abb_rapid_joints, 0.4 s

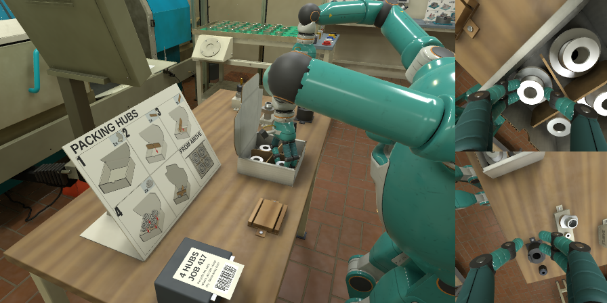R joints 114 91 -89 110 -70 88 -122, 424 -331 1061, 1 0 -100, 96 -28 1, 25, tips 0 -21 146, 12 20 147, -12 20 147. L joints 115 28 -101 93 -71 71 36, 400 -16 898, -9 10 -99, 70 -70 -14, 34, tips 0 27 145, 12 -24 146, -12 -25 146. Torso joints 465. Base. Camera 274 778 1422, 31 -79 -52, -93 -37 1
T_ROB_R: MoveAbsJ [113.7,90.9,-89.4,109.8,-70.4,88.2,-122.3], vmax, fine, tool0;
T_ROB_R: g_MoveTo 24.7;
T_ROB_R: Set_thumb [0.0,-21.5,145.5];
T_ROB_R: Set_index [11.5,20.1,146.6];
T_ROB_R: Set_middle [-11.5,20.5,146.7];
T_ROB_L: MoveAbsJ [114.9,28.3,-100.6,93.4,-71.1,71.1,36.2], vmax, fine, tool0;
T_ROB_L: g_MoveTo 34.2;
T_ROB_L: Set_thumb [0.0,26.6,144.9];
T_ROB_L: Set_index [11.5,-24.1,146.1];
T_ROB_L: Set_middle [-11.5,-25.3,146.3];
Set_torso [465.4];
Set_base [0.0,0.0,0.0];

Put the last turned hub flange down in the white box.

T_ROB_R: g_MoveTo 24.8;
T_ROB_R: Set_thumb [0.0,-21.8,145.6];
T_ROB_R: Set_index [11.5,20.2,146.8];
T_ROB_R: Set_middle [-11.5,20.2,147.0];
T_ROB_L: MoveAbsJ [114.7,28.2,-100.7,93.4,-71.4,70.9,36.3], vmax, fine, tool0;
T_ROB_L: g_MoveTo 20.0;
T_ROB_L: Set_thumb [0.0,18.6,142.9];
T_ROB_L: Set_index [11.5,-18.1,145.1];
T_ROB_L: Set_middle [-11.5,-19.3,145.3];
Set_base [0.0,0.1,0.0];
